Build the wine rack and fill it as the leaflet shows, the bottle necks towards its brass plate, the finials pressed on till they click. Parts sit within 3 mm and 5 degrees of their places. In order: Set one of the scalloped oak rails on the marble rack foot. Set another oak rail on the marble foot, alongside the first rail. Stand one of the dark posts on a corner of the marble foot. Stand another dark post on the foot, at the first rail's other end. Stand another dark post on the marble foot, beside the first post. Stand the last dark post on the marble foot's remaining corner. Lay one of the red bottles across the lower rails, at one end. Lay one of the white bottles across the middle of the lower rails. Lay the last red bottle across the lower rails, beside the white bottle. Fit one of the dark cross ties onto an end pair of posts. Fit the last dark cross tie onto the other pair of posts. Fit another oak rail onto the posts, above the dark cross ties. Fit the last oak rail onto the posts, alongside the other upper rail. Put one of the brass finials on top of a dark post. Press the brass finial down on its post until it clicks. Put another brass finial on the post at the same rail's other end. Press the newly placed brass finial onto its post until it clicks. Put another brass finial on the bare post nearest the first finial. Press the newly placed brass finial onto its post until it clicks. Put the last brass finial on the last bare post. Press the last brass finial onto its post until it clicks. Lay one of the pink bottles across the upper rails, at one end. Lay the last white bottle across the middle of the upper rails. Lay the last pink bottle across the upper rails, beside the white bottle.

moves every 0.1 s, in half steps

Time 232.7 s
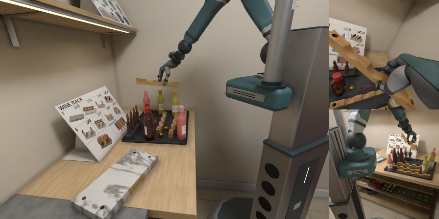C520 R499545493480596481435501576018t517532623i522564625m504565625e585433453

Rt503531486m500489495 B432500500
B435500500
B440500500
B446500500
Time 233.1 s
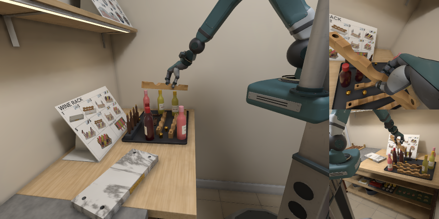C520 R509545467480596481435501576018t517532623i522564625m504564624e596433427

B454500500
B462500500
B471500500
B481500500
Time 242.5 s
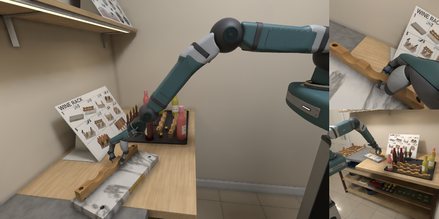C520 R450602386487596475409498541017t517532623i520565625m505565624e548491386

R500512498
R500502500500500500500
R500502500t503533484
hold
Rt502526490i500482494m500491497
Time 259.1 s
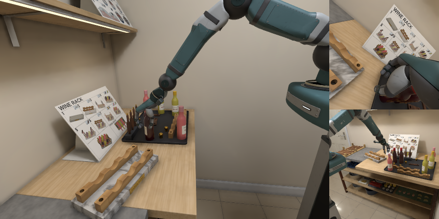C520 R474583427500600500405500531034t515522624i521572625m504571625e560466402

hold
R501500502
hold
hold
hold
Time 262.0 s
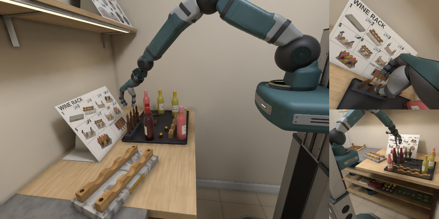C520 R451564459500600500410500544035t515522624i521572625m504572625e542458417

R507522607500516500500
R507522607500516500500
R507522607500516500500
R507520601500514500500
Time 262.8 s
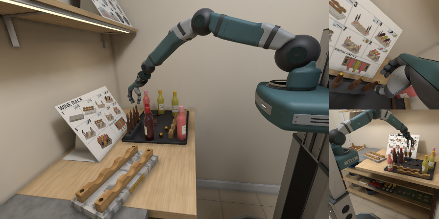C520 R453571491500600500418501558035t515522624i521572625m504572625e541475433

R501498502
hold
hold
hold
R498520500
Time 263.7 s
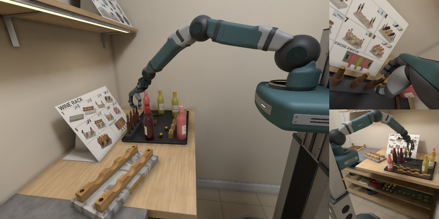C520 R453582491501600500418501558035t515522624i521572625m504572625e539482435

R500558500
R500546500
R500532500
R500516500
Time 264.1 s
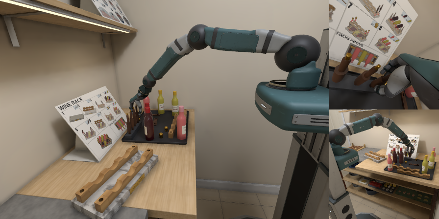C520 R453591491500600500418500558035t515522624i521572625m504572625e538489436

hold
hold
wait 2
Rt500506500i500494500m500494500
Rt500512500i500488500m500488500
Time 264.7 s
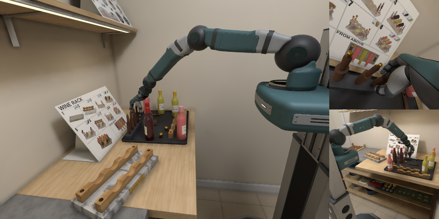C520 R453592491500600500418500558033t515523624i521571625m504571625e538489436

Ri500488500m500488500
Rt500502499i500498499m500499499
Rt501505498i500497498m500500499
Rt501511497i500494498m500499499
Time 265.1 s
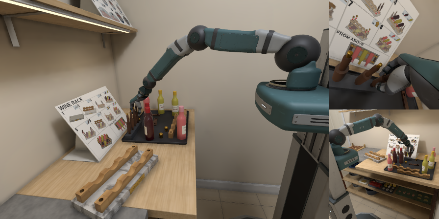C520 R453592491500600500418500558018t515530624i521563625m504564625e538489436

Rt501512497i500492498m500497499
Rm500497499
Rt501510497i499491497m500496498
hold
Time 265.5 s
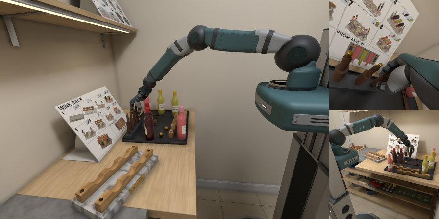C520 R453592491500600500418500558015t515533624i522562625m504563625e538489436

Rm500496499
R500494498i499492498
R500470500
R500442500
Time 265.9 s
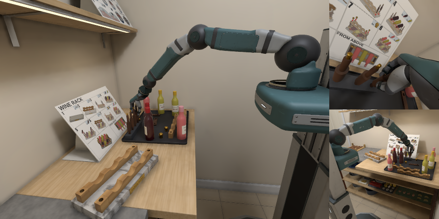C520 R453590491500600500418500558015t515532624i521562625m504562625e538487436

R500422500
R500412500
R500408500
R500406500
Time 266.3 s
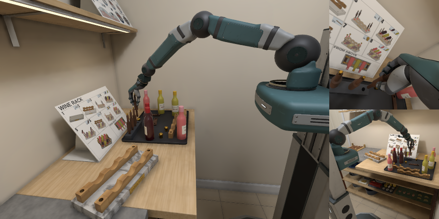C520 R453572491500600500418500558015t515532624i521562625m504562625e541476433

R500404498500500500500
R500404492
R495408470500496500500
R492418444500492500500
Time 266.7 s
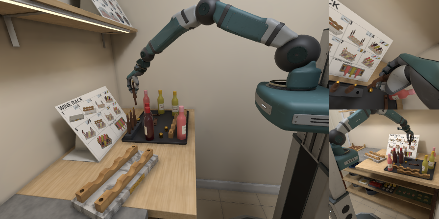C520 R453552489499600500418499557015t515532624i521562625m504562625e545464429

R488448416500488500500
R487480399500484500500
R483504390500482500500
R481512388498482500500
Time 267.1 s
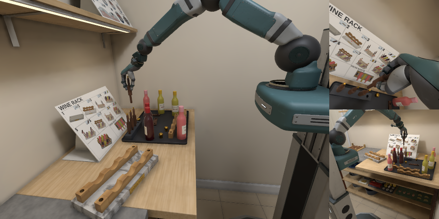C520 R450546469499600501412499548015t515532624i521562625m504562625e547455420

R484516386498482500500
R484516386500482500500
R484518386500482500500
R482516386500482500500
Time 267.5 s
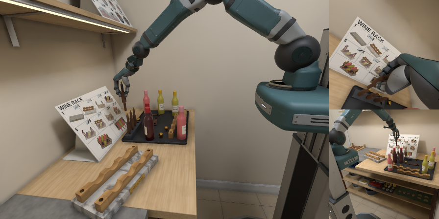C520 R447550446499600501407499536015t515532624i521562625m504562625e545452411

R482516386500482500500
R484516386500482500500
R484516386500482500500
R484516386500480500500
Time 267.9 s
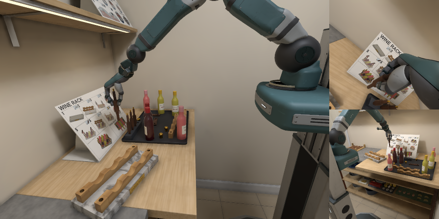C520 R443553423499600501403499523015t515532624i521562625m504562625e543451403

R484518386500480500500
R484516384500482502500
R484516384500482502500
R484516384500480500500
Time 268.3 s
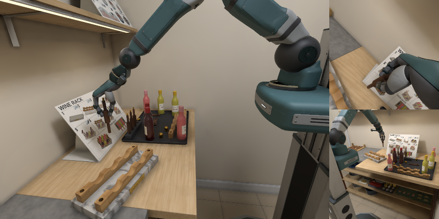C520 R439557400498600501400498509015t515532624i521562625m504562625e540453394

R484516386500480500500
R484516386500482502500
R486516387500482502500
R486516387500482502500
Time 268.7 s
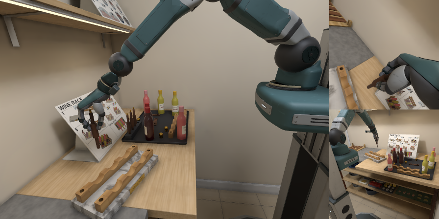C520 R436560377498600501400498495015t515532624i521562625m504562625e537457385

R484516386500482500500t500510497m500496498
R485520389500482500500
R488538402500486502500
R491556423500490502500
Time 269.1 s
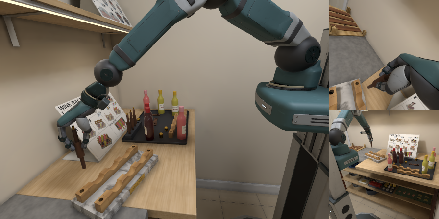C520 R432565354497600501402498482015t515532624i521562625m504562624e533464375

R495562455500494502500
R499554481
R501530496
R502510499500500500500
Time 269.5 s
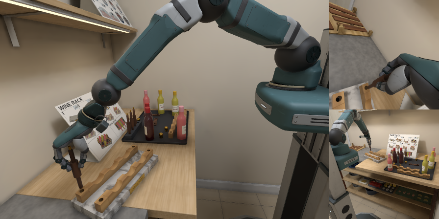C520 R432576349497600500402497479015t515532624i521562625m504562624e530471372

hold
hold
R502504499498502501500
R503508497496504501500
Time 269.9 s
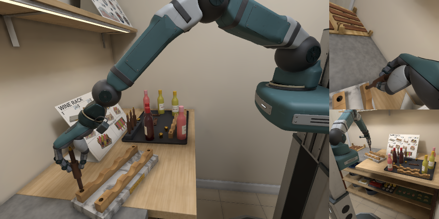C520 R432576348497600500402497480015t515532624i521562625m504562624e530471372

R500510498496504499500
R498510501498502500500
R500510502
R502512500
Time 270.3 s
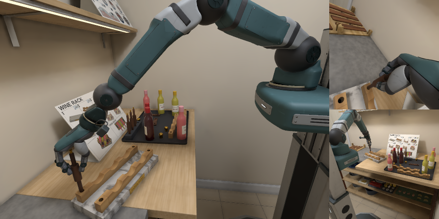C520 R432579348497600498402496482015t515532624i521562625m504562624e529473372

hold
R500504500
hold
hold
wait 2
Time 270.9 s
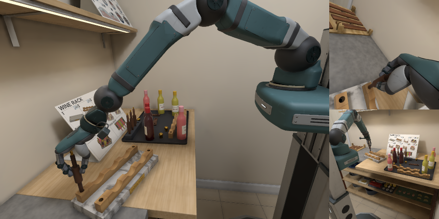C520 R432580348497600498402496482015t515532624i521562625m504562624e529473372

R500510502
R499522504500502498500
R497528503
R498524501
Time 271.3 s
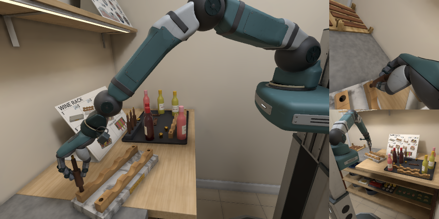C520 R432584348498600498402498482015t515532624i521562625m504562624e528476372

R500522500500500500500
R500520500
R500520500
R500520502
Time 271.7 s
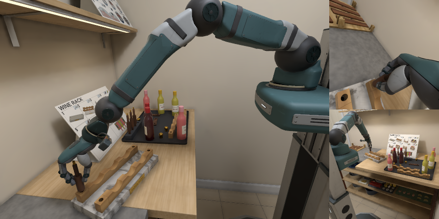C520 R432589348498600498402498482015t515532624i521562625m504562624e527480372

hold
R502504500
hold
hold
Rt501508498i500494498
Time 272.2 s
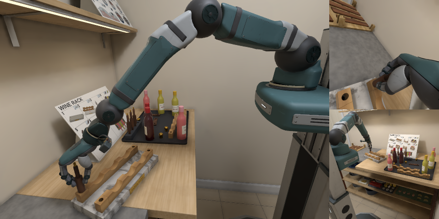C520 R432590348498600498402497482015t515532624i521562625m504562624e526481372

Rt500503499i500498499m500499499
Rt500499500i500501500m500501500
Rt500497500i500503500m500503500
Rt500495500i500505500m500505500
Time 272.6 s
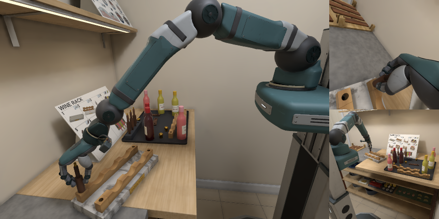C520 R432590348498600498402497482018t514530624i521563625m504563624e526481372

Rt500493500i500508500m500508500
Ri500506500m500505501
Rt501497500
hold
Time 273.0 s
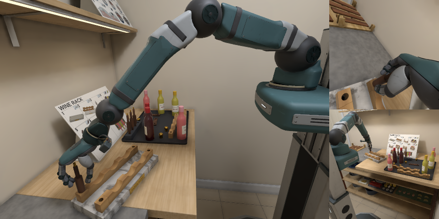C520 R432590348498600498402497482032t515524624i521571625m504570625e526481372

hold
hold
R500470500t500498500i500501500m501502500
R500438500
R500416500
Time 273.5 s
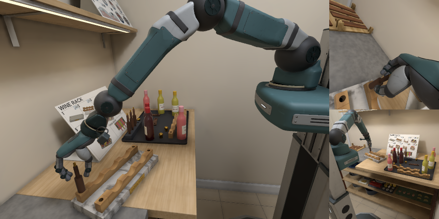C520 R432582348498600498402497482034t515522624i521571625m504572625e528476372

R501410504
R501410521500504500500
R506418543500506498500
R512450573500510498500
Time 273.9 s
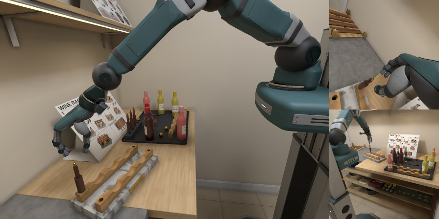C520 R433564354498600498401497485035t515522624i521571625m505572625e533464375

R514484599500516498500
R514506613500518498500
R514510615500518498500
R516508616500518500500
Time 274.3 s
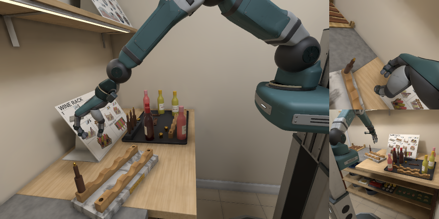C520 R436565377498600498400498498035t515522624i521571625m505572625e535459384

R516510616500518500500
R515510617502518499500
R515510617500518498500
R517508618500518498500
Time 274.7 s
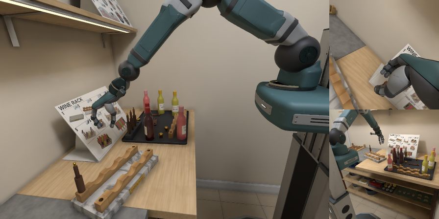C520 R439567401499600499401499512035t515522624i521571625m505572625e536458394

R517508618500518498500
R515508617500518500500
R515510617500520500500
R515510617500518500500
